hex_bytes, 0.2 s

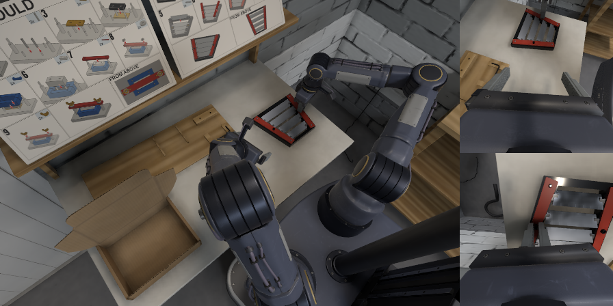R 327 895 709, 0 100 -1, -65 0 -76, 10. L 106 777 459, 44 71 55, 78 0 -62, 110. Base. Camera 1755, 4 88 48, 100 -4 0

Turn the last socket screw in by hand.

8037FA8008037FE801F06800800800800800800000800800800
